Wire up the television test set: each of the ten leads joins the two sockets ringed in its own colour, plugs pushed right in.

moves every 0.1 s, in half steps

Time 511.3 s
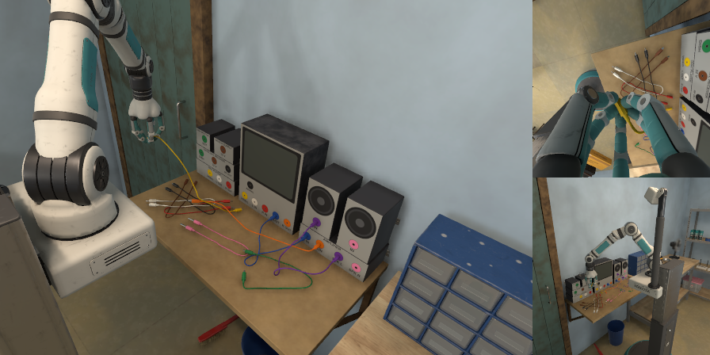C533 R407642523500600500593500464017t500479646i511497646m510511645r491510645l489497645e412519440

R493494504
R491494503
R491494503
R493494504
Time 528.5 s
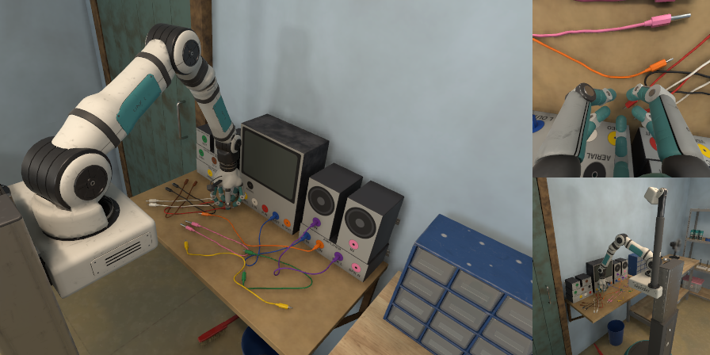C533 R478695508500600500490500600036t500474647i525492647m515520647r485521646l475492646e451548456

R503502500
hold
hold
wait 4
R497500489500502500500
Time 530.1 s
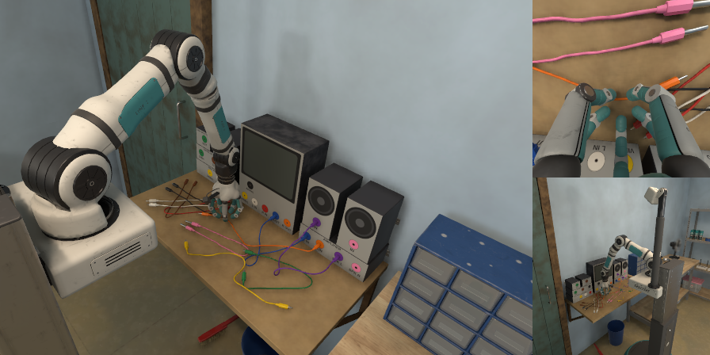C533 R477704500500600500499500600036t500474647i525492647m515520647r485521646l475492646e453552457

R500518497
R500512497
R500508497
hold
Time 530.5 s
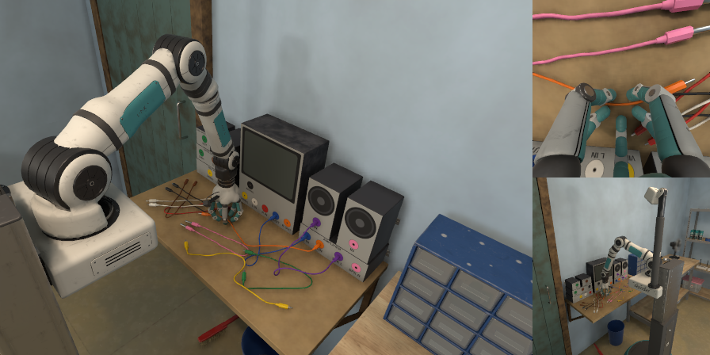C533 R477707500500600500499500600036t500474647i525492647m515520647r485521646l475492646e454554458

hold
Rt500502500i498501500m499499500r501499500l501501500
Rt500505500i494502500m497496500r503496500l504502500
Rt500505500
Rt500505500i494502500m497496500r503496500l505501500
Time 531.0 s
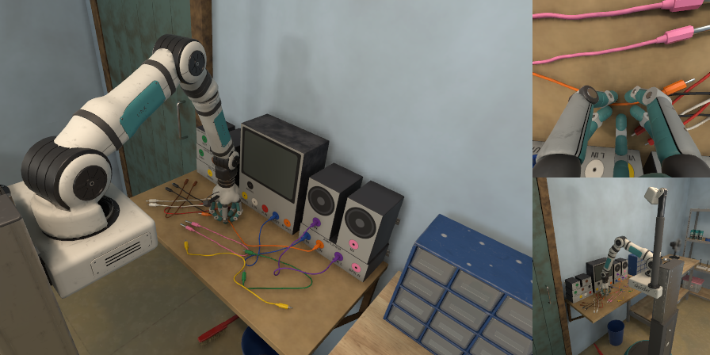C533 R477707500500600500499500600028t500478647i520494647m513517647r487518647l478493647e454554458

Rt500505500i494502499m497496500r503496500l505501500
Rt500505500i494502500m497496500r503496500l505501500
Rt500505500i494502500m497496500r503496500l505502500
Rt500505500i495501500m497495500r503496500l505502500
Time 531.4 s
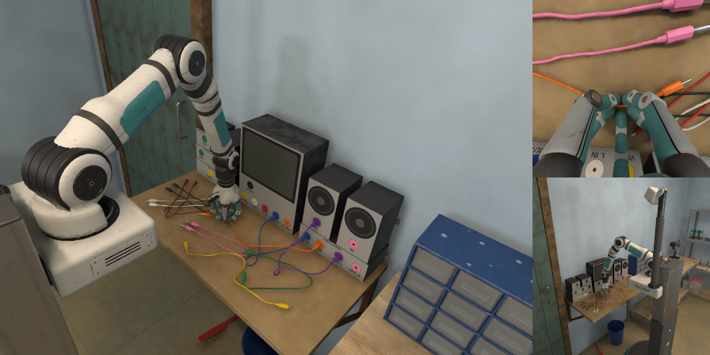C533 R477707500500600500499500600017t500484647i515496647m510514647r490513647l483495647e454554458

Rt500505500i494502500m496495500r503496500l505502500
R500500497t500506500i493502499m496494499r503495500l506502500
Rt500506500i492502499m495493499r503495500l507502499
Rt500507499i490503500m495492498r504495499l508502498
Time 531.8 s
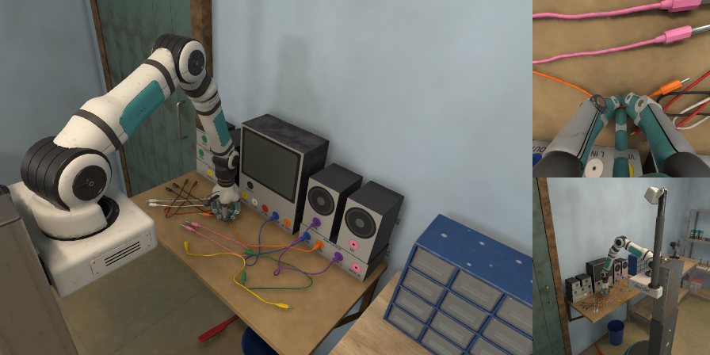C533 R477706501500600500499500600009t500488648i512496649m509512649r493509647l485496649e454554458

Rt500508498i490503499m497496497r504494501l505501497
Rt500509498i489504498m498496497r505494501l504501498
Rt500503498i495501497r505493499
Rt500507497i490503496m495491496r505494497l508501497
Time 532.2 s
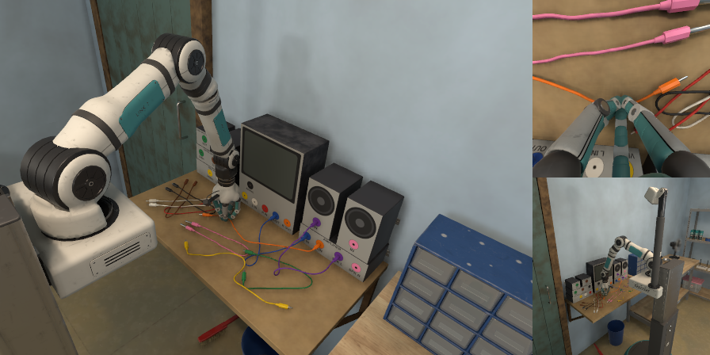C533 R477706501500600500499500600005t500490649i510497651m507512649r496505650l485497649e454554458

Rt500512493i482506491m491485491r509488492l516503492
Rt500518490i474509486m487480487r513483488l522506487
Rt500518489i473509484m486479485r515480486l523506486
Ri473509484r515480485l521506486
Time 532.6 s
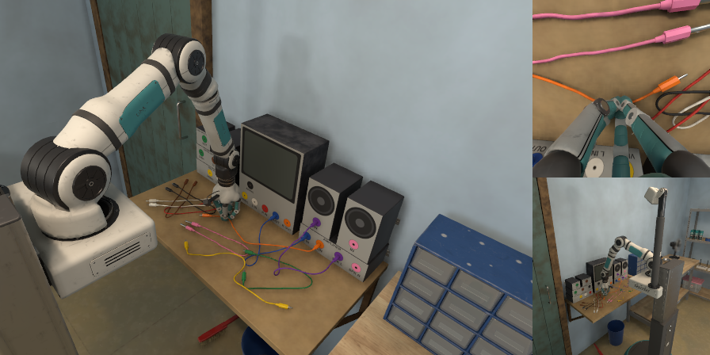C533 R477706501500600500499500600001t500491649i508497651m506509648r496505650l489497648e454554458

hold
hold
hold
hold
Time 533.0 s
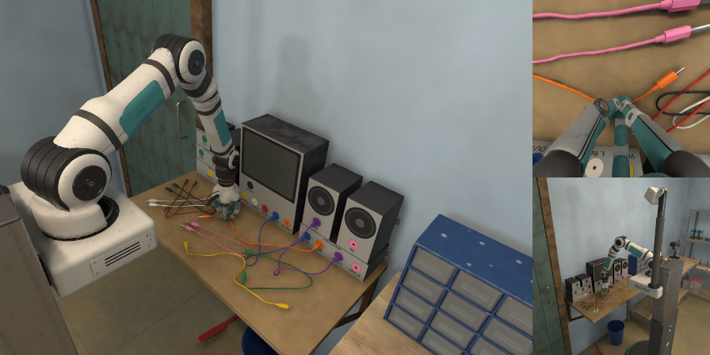C533 R477706501500600500499500600001t500491649i508497651m505509648r496505650l489497648e454554458

hold
hold
R500500494
R502492490500504500500
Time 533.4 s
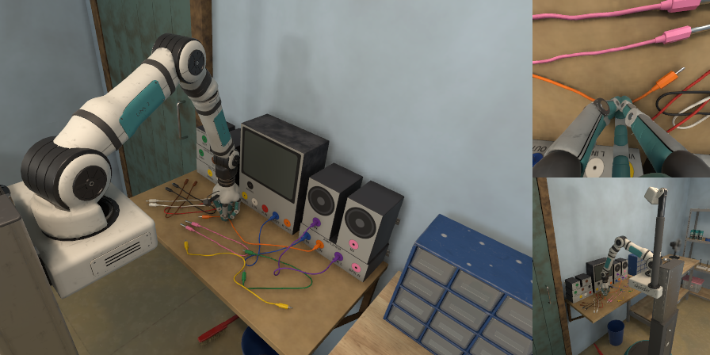C533 R477706500500600500499500600001t500491649i508497651m505509648r496505650l489497648e454554458

R502476482500510500500
R502460476500518500500
R502460465500532500500
R502468459500546500500
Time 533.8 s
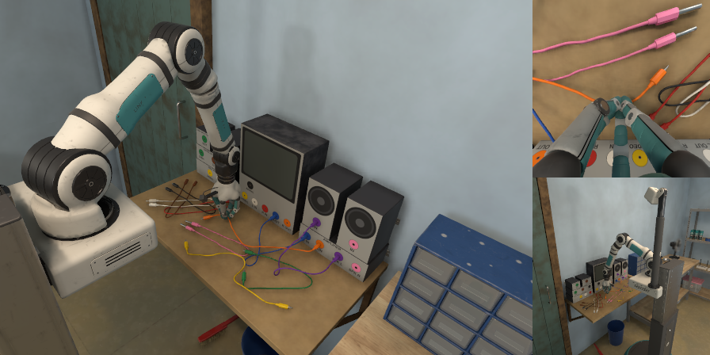C533 R478699494500600500519500598001t500491649i508497651m505509648r496505650l489497648e454547454

R502478459500554500500
R502484462500556500500
R503488466500558500500
R503492469499560499500
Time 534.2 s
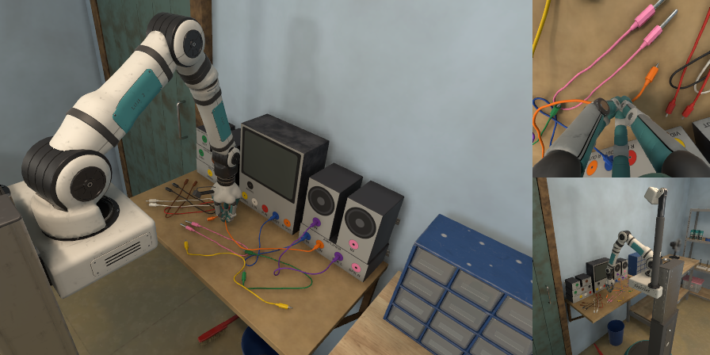C533 R478696487500600500559500581001t500491649i508497651m506508648r496505650l489497648e454542450

R503494475499562499500
R503498477500564500500
R503498477500564500500
R503498477500564500500
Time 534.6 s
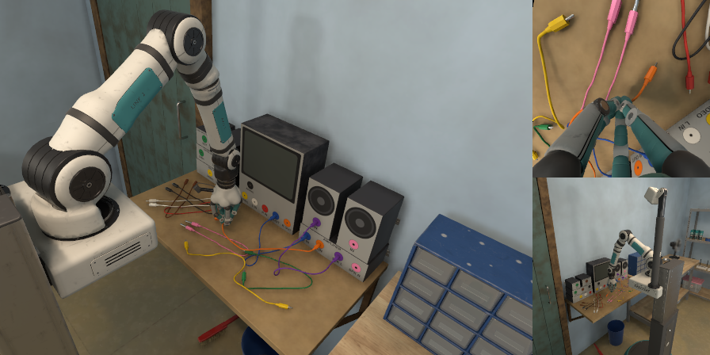C533 R479696482500600499590500544001t500491649i508497651m506508648r496505650l489497647e455540448

R503498480500564500500
R505498485500564500500
R503498486501564499500
R503498486501564499500
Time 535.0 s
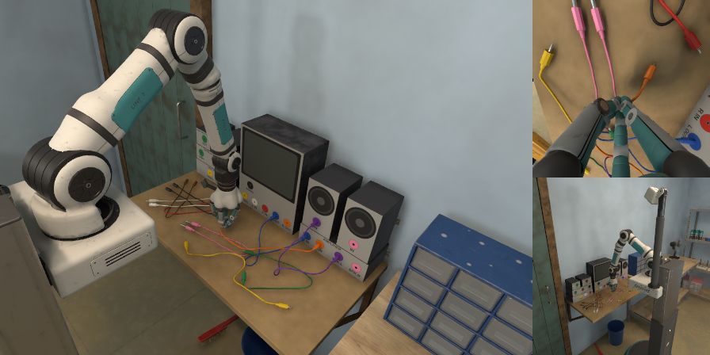C533 R480696479500600500600500496001t500491649i508497651m506508648r496505650l489497647e456539446

R504498487500566500500
R504498490500566500500
R504500493500566500500
R504500493500566500500
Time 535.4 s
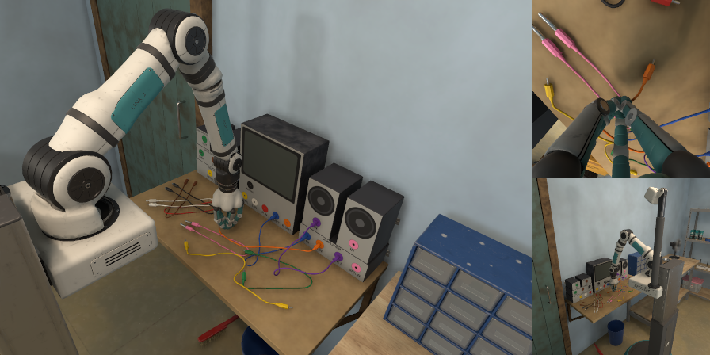C533 R481696478500600500585500448001t500491649i508497651m506508648r496505650l489497647e457539446

R504502493500564500500
R503504494500564500500
R503504494501566499500
R504508496501562499500
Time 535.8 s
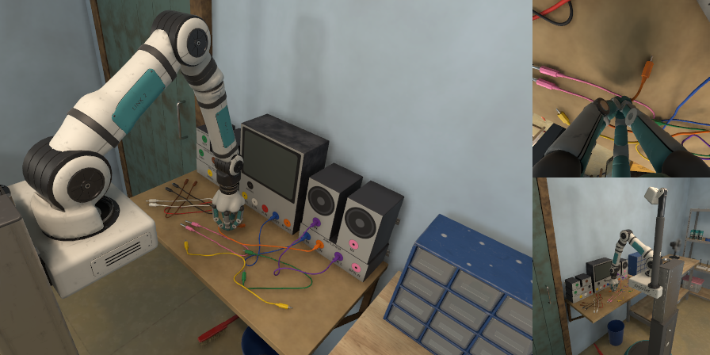C533 R482697477500600500550500413001t500491649i508497651m506508648r496505650l489497647e458540446

R503520497500548500500
R504532499500528500500
R504534499500504500500
R501528499500484500500
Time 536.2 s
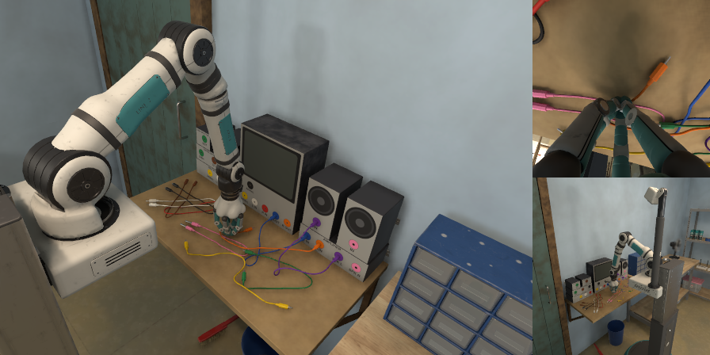C533 R483704477500600499537500407001t500491649i508497651m506508648r496505650l489498647e460545448

R500516497500482500500
R500506497501490499500
R501500499501496499500
R500500497
